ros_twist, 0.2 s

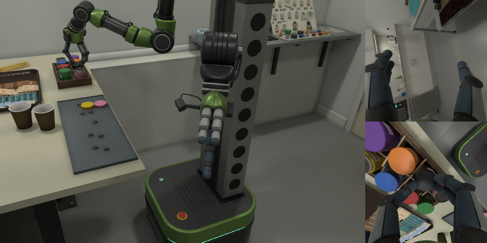R 454 -412 838, 0 -1 -100, -77 63 0, 30, tips 0 -24 144, 12 23 146, -12 23 146. L 322 600 952, 48 75 -46, -25 -38 -89, 126, tips 0 75 145, 12 -74 147, -12 -74 147. Base. Camera 573 1020 1306, -36 -79 -50, -91 41 3

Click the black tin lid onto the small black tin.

right_twist: {linear: {x: -0.007, y: 0.002, z: -0.039}, angular: {x: 0.00, y: 0.00, z: 0.00}}
right_gripper: {position: 0.015}
right_thumb: {thumb_x: 0.000, thumb_y: 0.000, thumb_z: 0.000}
right_index: {index_x: 0.000, index_y: 0.000, index_z: 0.000}
right_middle: {middle_x: 0.000, middle_y: 0.000, middle_z: 0.000}
left_twist: {linear: {x: -0.005, y: 0.004, z: -0.001}, angular: {x: 0.00, y: 0.00, z: 0.00}}
left_gripper: {position: 0.126}
left_thumb: {thumb_x: 0.000, thumb_y: 0.000, thumb_z: 0.000}
left_index: {index_x: 0.000, index_y: 0.000, index_z: 0.000}
left_middle: {middle_x: 0.000, middle_y: 0.000, middle_z: 0.000}
cmd_vel: {linear: {x: 0.000, y: 0.000}, angular: {z: 0.00}}
